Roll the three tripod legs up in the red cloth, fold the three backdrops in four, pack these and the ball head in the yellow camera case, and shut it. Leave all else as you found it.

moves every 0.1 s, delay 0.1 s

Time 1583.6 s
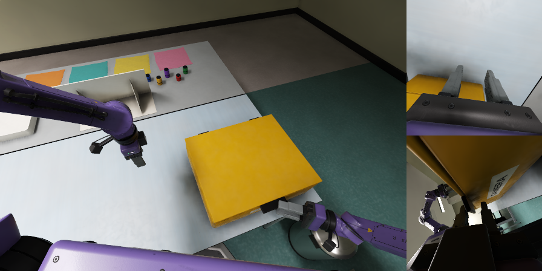C554 R569667290407516532508597476029e637584236 L448643326500600500466500594046e409526285 E506554

R500500500500500500497
hold
hold
hold
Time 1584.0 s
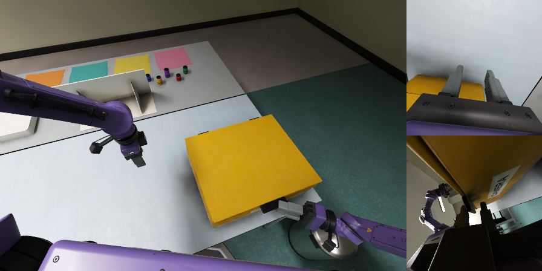C554 R569666290407515532508597477026e637585236 L448644326500600500466500594046e409526285 E506554

hold
hold
R500500500500500500500
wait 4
R500500500499500500504
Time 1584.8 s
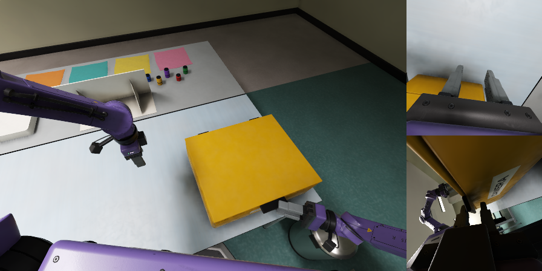C554 R569666290407515532508597477026e637585236 L448643326500600500466500594046e409526285 E506554

R500501499499500499500
hold
R500500499499500499500
R500499500499500500510
